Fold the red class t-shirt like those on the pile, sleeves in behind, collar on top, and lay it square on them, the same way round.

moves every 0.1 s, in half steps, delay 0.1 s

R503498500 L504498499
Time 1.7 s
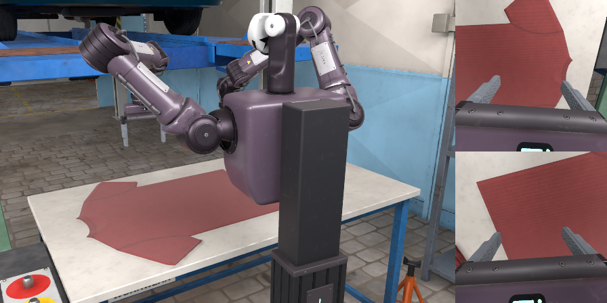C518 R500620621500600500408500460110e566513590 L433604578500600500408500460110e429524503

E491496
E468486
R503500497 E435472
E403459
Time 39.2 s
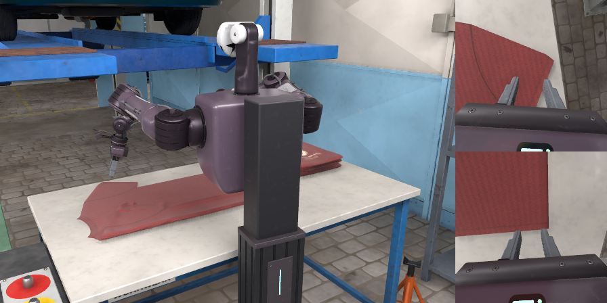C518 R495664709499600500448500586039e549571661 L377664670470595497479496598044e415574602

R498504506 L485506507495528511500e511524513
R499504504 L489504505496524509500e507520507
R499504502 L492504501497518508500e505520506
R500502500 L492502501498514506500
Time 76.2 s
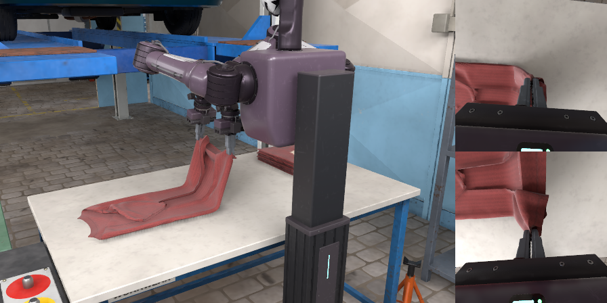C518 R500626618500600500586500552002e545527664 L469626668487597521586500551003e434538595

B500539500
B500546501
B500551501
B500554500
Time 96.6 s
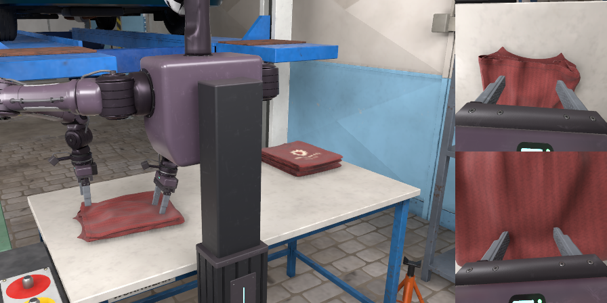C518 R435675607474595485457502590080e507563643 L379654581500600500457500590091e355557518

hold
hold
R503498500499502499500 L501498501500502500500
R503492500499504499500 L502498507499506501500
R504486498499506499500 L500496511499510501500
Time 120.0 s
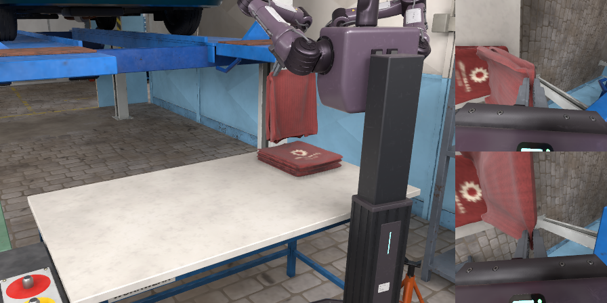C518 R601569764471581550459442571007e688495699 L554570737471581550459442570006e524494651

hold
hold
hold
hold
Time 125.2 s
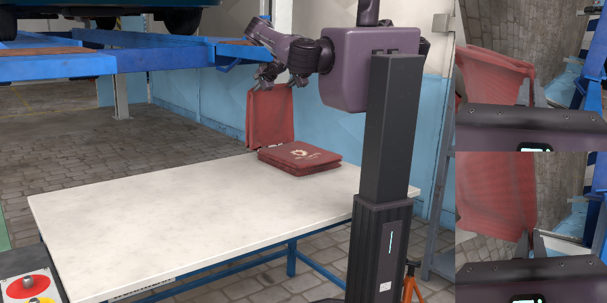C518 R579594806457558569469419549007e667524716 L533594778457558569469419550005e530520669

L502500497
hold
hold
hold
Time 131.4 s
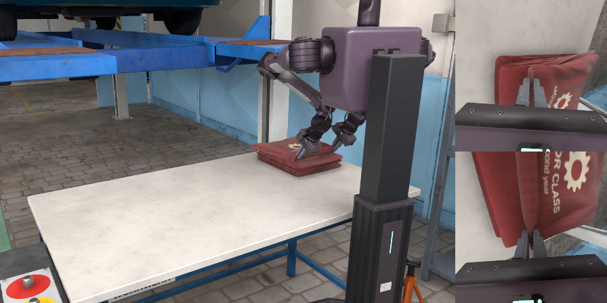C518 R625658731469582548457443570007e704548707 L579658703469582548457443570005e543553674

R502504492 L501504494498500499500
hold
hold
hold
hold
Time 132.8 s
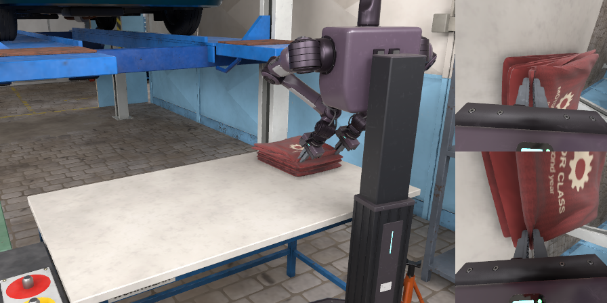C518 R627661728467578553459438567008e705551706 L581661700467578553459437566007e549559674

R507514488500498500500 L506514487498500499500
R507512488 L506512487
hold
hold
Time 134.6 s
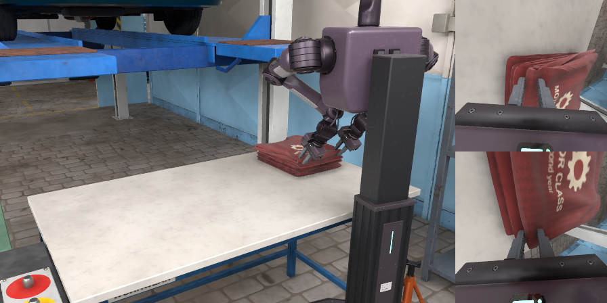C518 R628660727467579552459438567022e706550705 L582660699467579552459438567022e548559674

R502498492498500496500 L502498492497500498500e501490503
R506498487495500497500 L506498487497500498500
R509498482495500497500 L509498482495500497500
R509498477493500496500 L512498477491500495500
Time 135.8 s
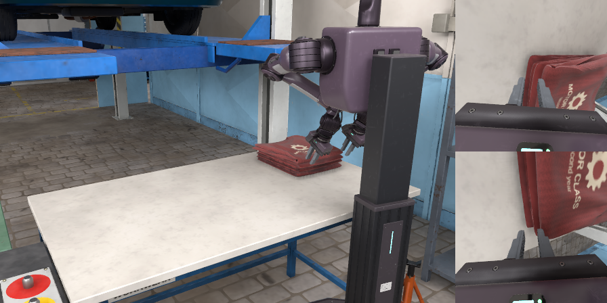C518 R635655715476589538453455576022e716548699 L589655687476589538452455575022e548551676

R506466487491500495518 L506464487491500495518e491460504
R501466491493500496500 L501468491493500496500e493460503
R500472496495500497500 L499474494495500497500e494466501
R501484498 L500484496497500498500e497478501
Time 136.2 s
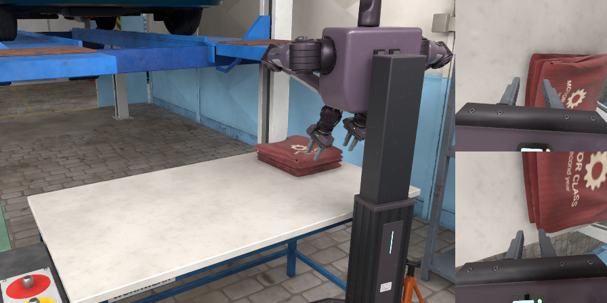C518 R636649713478592534451460578040e717544698 L590649685479592534451460578040e546543677

hold
hold
hold
R497498498
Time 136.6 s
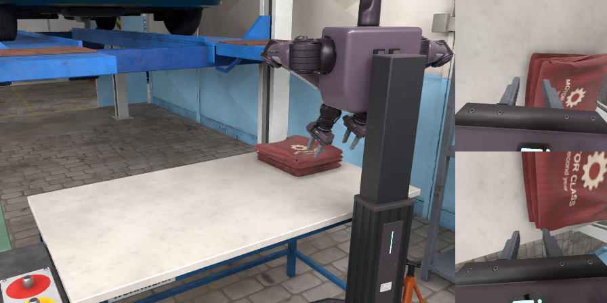C518 R636648714479592533451461578040e717544698 L590648685479592533451461578040e546542677

hold
hold
hold
hold
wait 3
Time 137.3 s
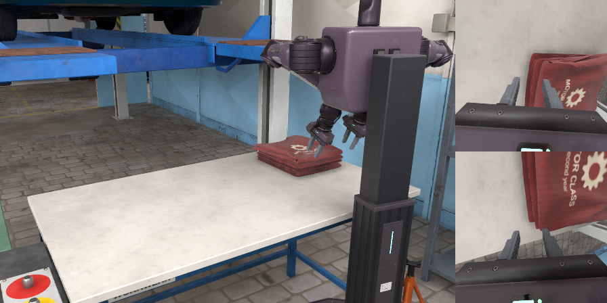C518 R636648714479592533451461578040e717544698 L590648685479592533451461578040e546542677

R499496497498500499503 L491494495498500499503
R502494497498500499507 L484490492498500499509
R504490498499502497500 L475486491497500498500
R507486497498502496514 L469480490495502497518
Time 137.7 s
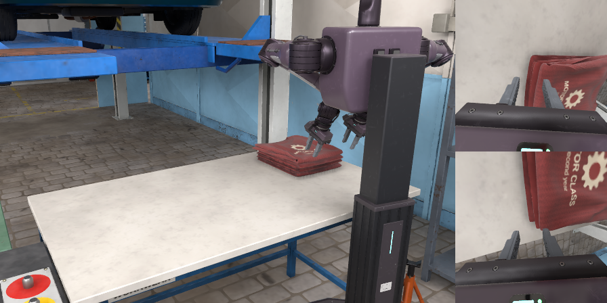C518 R637646714480593532451463579054e717543698 L586645684480593531451463579056e542540676

R507484497495500497500 L461476488493502496500
R508482495493500496508 L453474488493502496510
R509480496493500496500 L448474489491502495500
R511478497495500497508 L445476490491502495511
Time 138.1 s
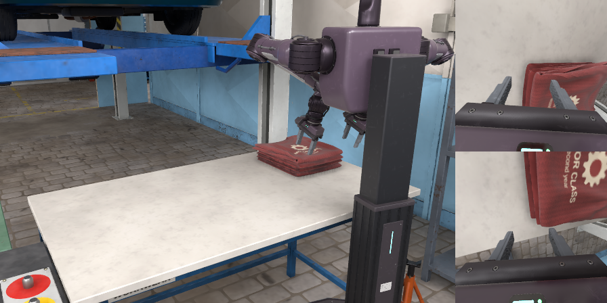C518 R639642713482595527450468581070e718541697 L576640682484595526451470582076e527534670

R512480496495502497500 L445478490491500495500e431472455
R512480496494502494508 L444482491491500495506e434474450
R512478496493500496500 L445486494491502495500e438474445
R511478497493500496508 L444488496493500496506
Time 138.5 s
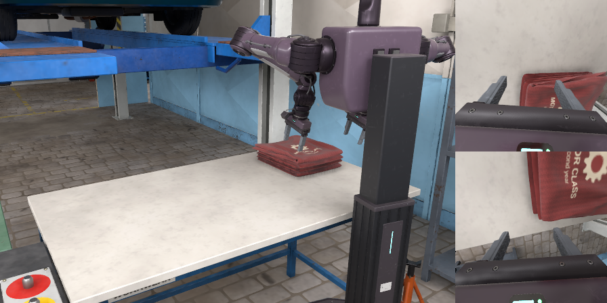C518 R641638713485596523450472582079e720540696 L565636681488597520451477584086e513528659

R512478496494502494500 L443488500493500496500
R512478496494502494508 L441488504493500496506
R511480497493500496500 L440492503493500496500
R511480497493500496508 L440492505493500496506e457512443
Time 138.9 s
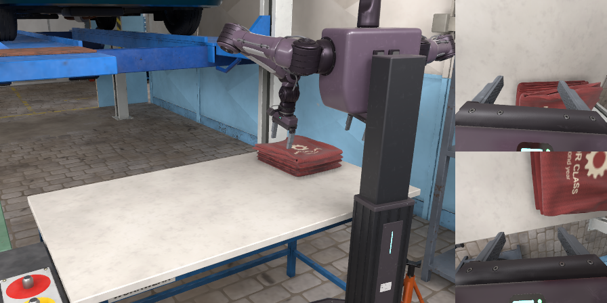C518 R644633713489598518450479584102e721538695 L551634682491599514450483585104e502525646

R512480496495500497500 L444492508495500497500e465516450
R509480496495500497505 L444496508495500497504e476510459
R509484496495502497500 L453496508495500497500e480510464
R507486497495502497500 L461496509497498498500e487516475
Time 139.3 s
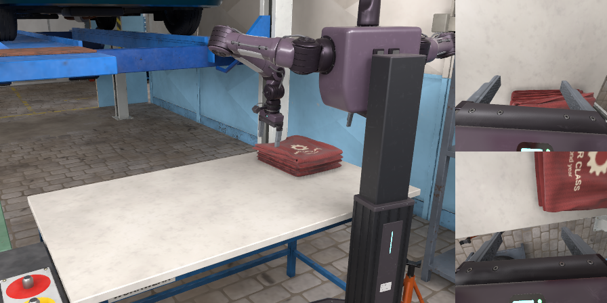C518 R646630712491599515450483585108e721536694 L540633684494599510450488586108e495528635

R507488497 L470498507497498498500e490512482
R506492499 L479500504
L490498501
hold
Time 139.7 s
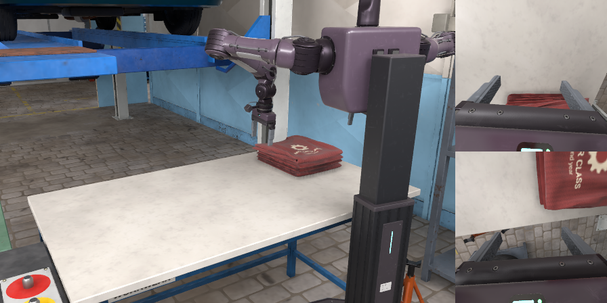C518 R647628712492599513450485585108e722535694 L535633686495599509449490586108e493530632

hold
hold
R498500508 L500500504
R495500520500500500494 L497502512502500501493
R492502532502500501500 L496504521503500502500
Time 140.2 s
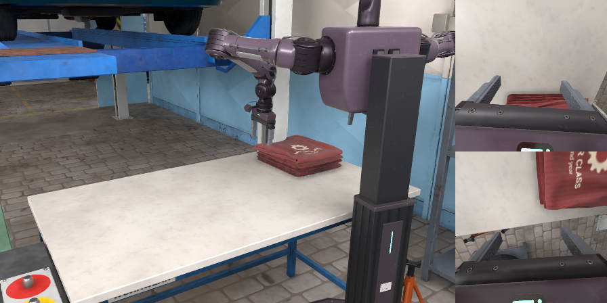C518 R647628714492599513450485585108e721535695 L535633686495599509449490586108e494530633

R488502542503500502485 L495506527505500503484
R486504553505500503500 L493508534507500504500
R484506561507500504486 L495510539507500504480
R481510568508500502500 L493512545507502504500
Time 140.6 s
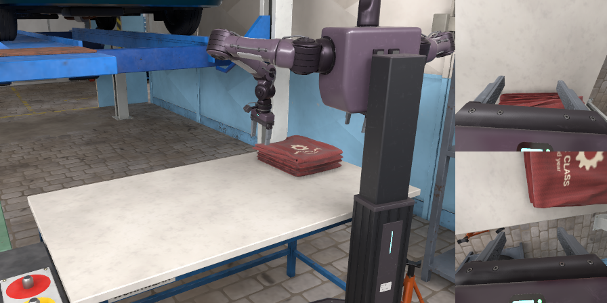C518 R644630726490598516450481585083e718535698 L534635695492599513450484585081e496531638

R478512573508500502490e467498527 L492514551509500505489
R474516576507500504500e464498527 L492516551510500506500
R474518576509500505489 L492518551510500506489
R475520571509500505500 L493518550509500505500
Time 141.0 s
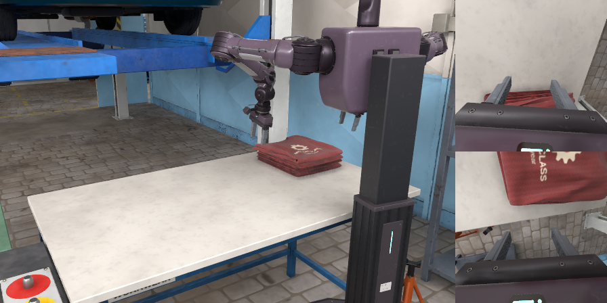C518 R639633742488597521451476584066e711536703 L532639705488598519451478584064e499533644

R474520569509500505489 L494520548510500504489e521512531
R472522568507500504500 L493520550511500505500e521514534
R472524568507500504490 L494522548510500506489e523518531
R472526565509500505500 L494524548510500506500e525520532
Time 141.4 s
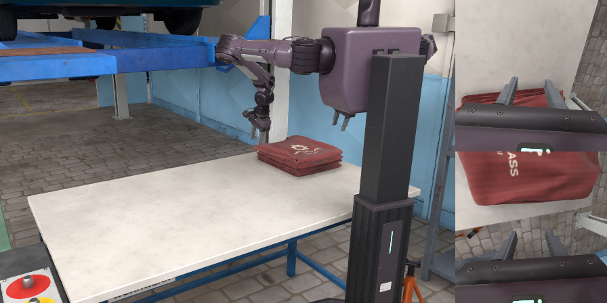C518 R632639760484595526452469582041e702538709 L531644718484595526452469582037e504536651

R474528561510500504489 L493524545509500505488
R474528561510500504500 L495522546509500505500
R473528559509500505490 L495522546511500505493
R473528559509500505500 L497526543510500504500
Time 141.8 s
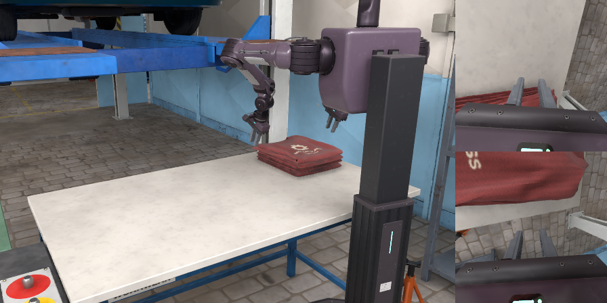C518 R627645773482593531453464580023e692544713 L530649728481593532453463580019e509541656

R473530556507498504495 L495528542509500505495
R469534551507498504500 L497528543509500505500
R463538545510498504496 L497530538508498502497
R460538534508498502500 L498530534506498501500
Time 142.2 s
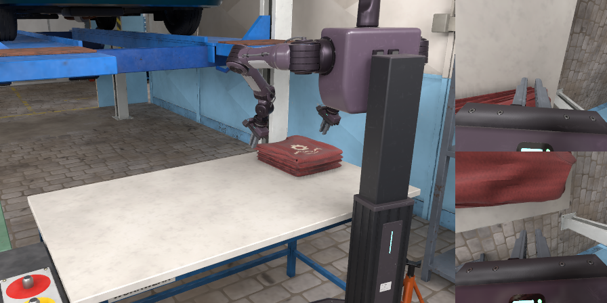C518 R620653785478591536453458578010e680551715 L529656738478590537454457578010e515548661

R460534527506500501500 L498526529506498501500
R464530520506500501500 L500522523e532522517
R470526514506498501500 L498518518503500502500
R478520510 L500514512503500502500
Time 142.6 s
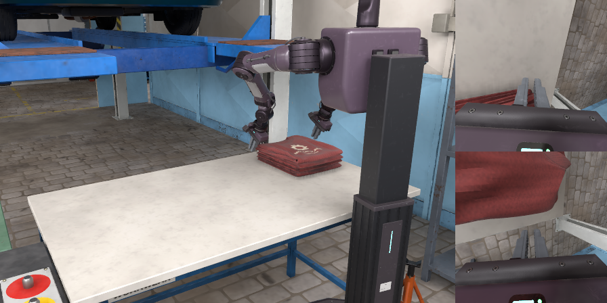C518 R611662792477589540453454575010e667558714 L528663746476588540454453575010e520552664

R485512505503500502503 L502510508504500500503
R492504502 L500502504502500501503
R499500497 L501500498500500500503
L502498497500500500503
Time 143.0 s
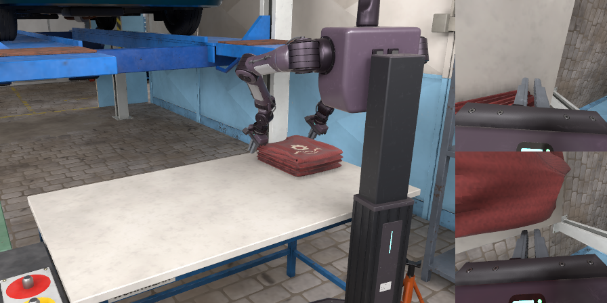C518 R609664794476588541453452574013e664561713 L528664747475588541454452575010e522554665

R503496495500500500495 L500498496500500500497
hold
hold
hold
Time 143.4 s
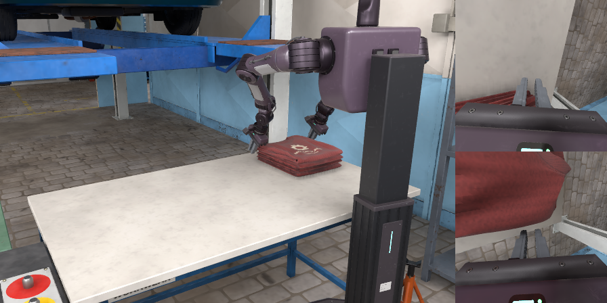C518 R609664794476588541453453574007e664561713 L528664747476588541454452575006e522554665

hold
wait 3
R503496495
hold
hold
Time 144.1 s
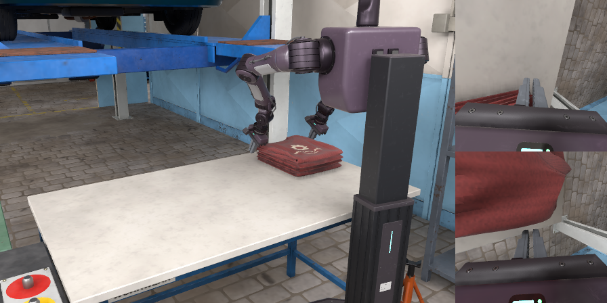C518 R609664793476588541453453574007e664561713 L528664747476588541454452575006e522554665

hold
R495496492 L506500501
R488496488 L511500505
R485498486 L516500505
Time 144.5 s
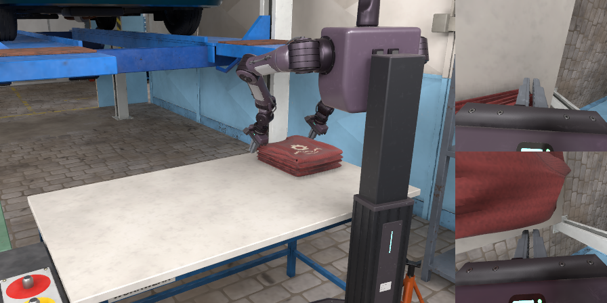C518 R608664793476588541453453574007e664560713 L530665748476588541454452575006e523555665

R487498487 L515498507
R485498486 L516498505
R485496486 L516498505
R487496487500500500497 L515498507
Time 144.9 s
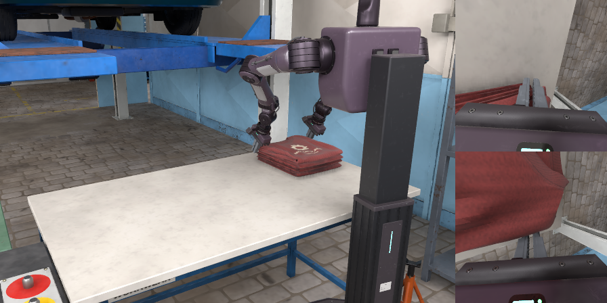C518 R604664790476588541453453574007e663560713 L533665750476588541454452575006e526556667

R487498490 L515496507
R490498489 L512498503
R492498490 L510498504
R495496492500500500508
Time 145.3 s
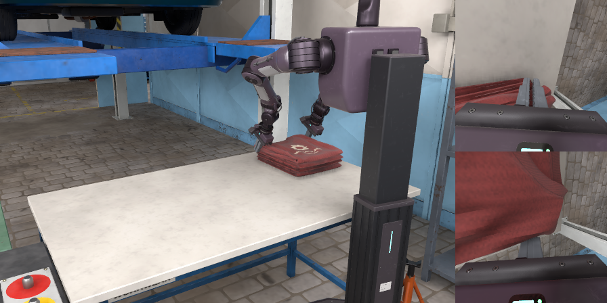C518 R602664789476588541453453574000e662560713 L536665751476588541454452575006e528557668

hold
hold
L502498497
R499498494
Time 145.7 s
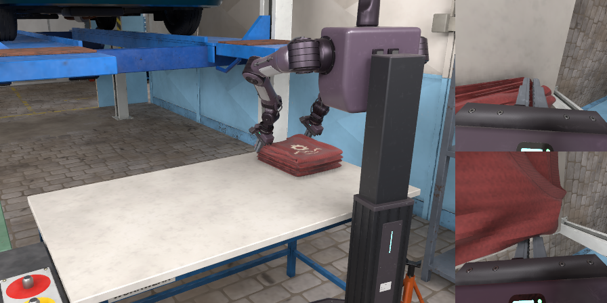C518 R602664789476588541453453574006e662560713 L536665751475588541454452575006e528557668

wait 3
R500498496 L498498496
R504498498 L496498495
R509498501 L491498492
R512496503 L487498490
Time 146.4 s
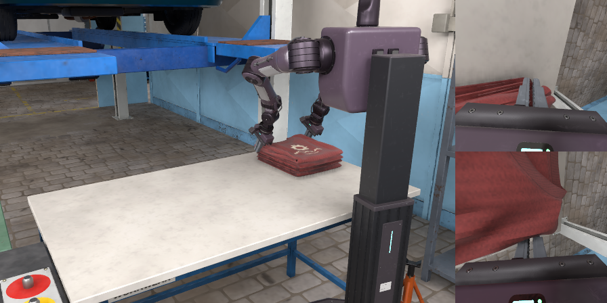C518 R603664790476588541453453574006e662560713 L535665751476588541454452575006e527556667

R514496504 L486496489
R517494506 L484494488
R522494506 L482494487
R522492506500500500505 L482494484500500500506e492492498
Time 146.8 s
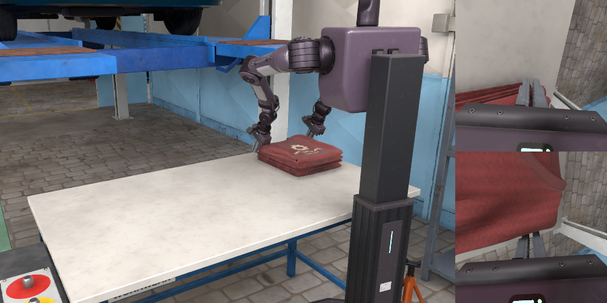C518 R606663791476588541453453574006e664560714 L532664749476588541454452575006e524555666

R523488505 L484490481
R526484500498500499515 L486484477498500499516
R532476489497502498500 L487476468497500498500
R535464482495502497522 L491464461495502497525
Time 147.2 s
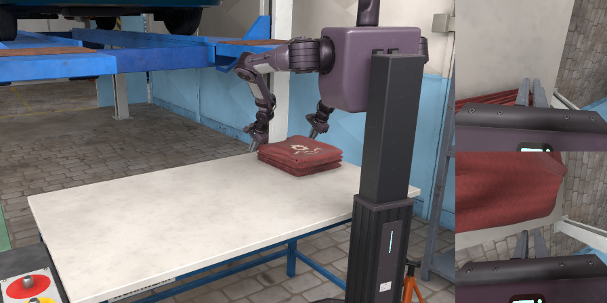C518 R612660792477589540453454575021e669557714 L528661744476589540454454575021e519551663

R538456472495502497500 L495458455494502499500
R540452466494502499509 L499454452494502499510
R540454461494502499500 L503456453492502498500
R537458459495502497510 L505462454493500496510
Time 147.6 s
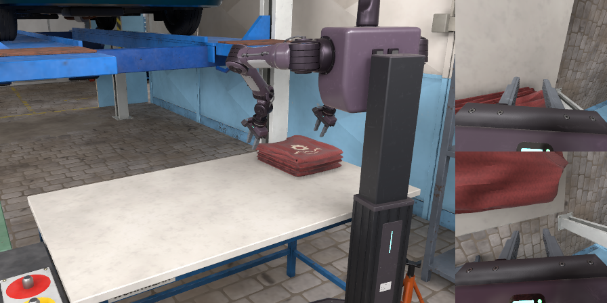C518 R621650785479591536453458578041e682548715 L528651734479591536454458578041e510543658

R533464457493500496500 L506466457493500496500e482474484
R531466458493500496509 L506470457493500496509e488476485
R532468456495500497500 L506472457493500496500e485478486
R534468453495500497510 L507472455493500496510e484482483
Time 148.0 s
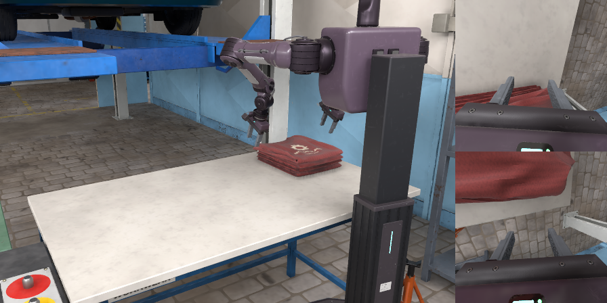C518 R628643776481593532453463580060e693542712 L529645725481593532453463580061e505537653

R534468448495500497500 L508472456493500496500
R534468446494500499509 L509474454492500498509
R535470444493500496500 L509474454492500498500
R535472444493500496510 L512476453493500496510
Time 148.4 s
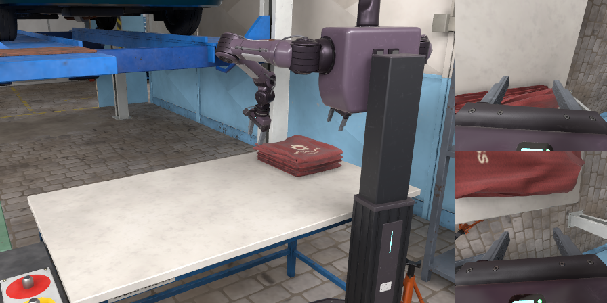C518 R635636764483594529452467581079e704537708 L531639715484595526452469582080e502533648

R535472439495500497500 L512478453493500496500
R534472437495500497508 L512478453493500496508
R533474438495500497500 L513480456493500496500
R531478439495500497506 L514482459495500497506
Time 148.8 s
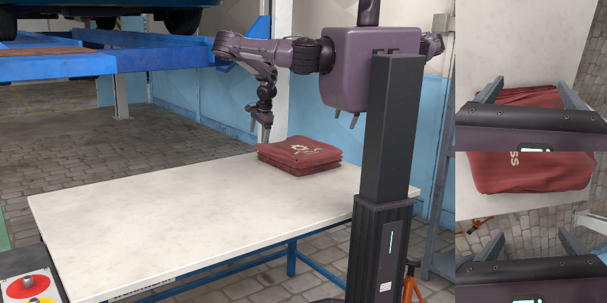C518 R643630751485596525451471582097e714535701 L534634706487597522451475584098e498531643

R527482444495500497500 L511486462495500497500e496486491
R523484451497500498504 L511488467495500497504e499488494
R519486458497500498500 L510490473
R516490463497500498503 L507492476497500498500
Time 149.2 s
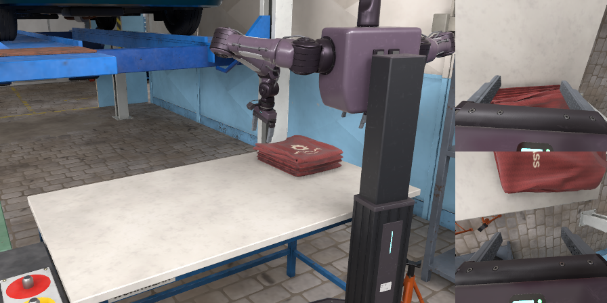C518 R649627740487597522451474583107e721535695 L537632698489598519451478584108e497529640

R511490471e508490491 L507494481497500498500
R509492477498500499500e507492493 L504496486
L501498491
R501500494
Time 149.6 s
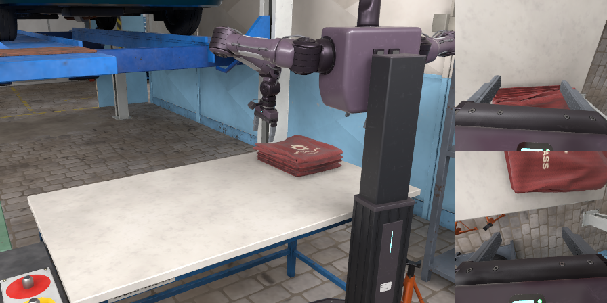C518 R651626736488597521450475583110e723534692 L538631696490598517451480585108e497529639

hold
hold
hold
hold
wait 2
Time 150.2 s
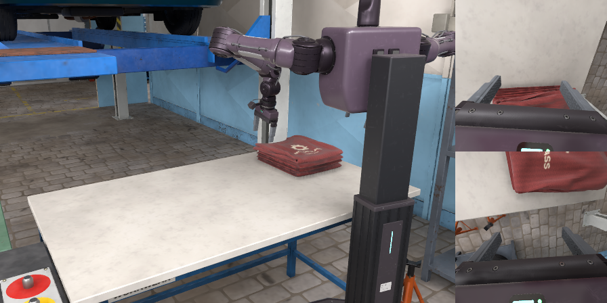C518 R650626736488597521450476583110e723534692 L538631696490598517451480585108e497529639

R498500499
hold
hold
hold
hold
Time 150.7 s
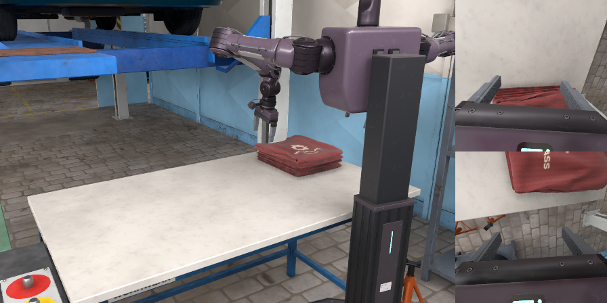C518 R650626736488597521450476583110e723534693 L538631696490598517451480585108e497529639

hold
hold
hold
hold
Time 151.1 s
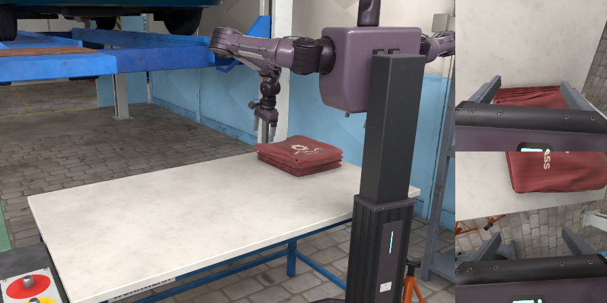C518 R650626736488597521450476583110e723534693 L538631696490598517451480585108e497529639

hold
hold
hold
hold
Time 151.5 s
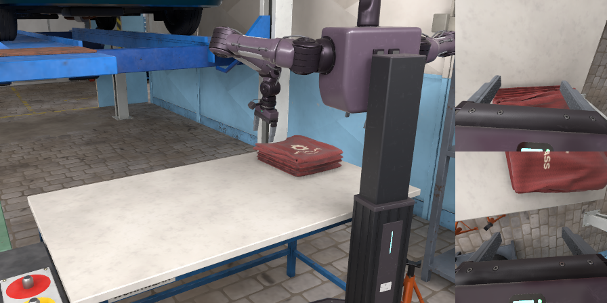C518 R650626736488597521450476583110e723534693 L538631696490598517451480585108e497529639

done
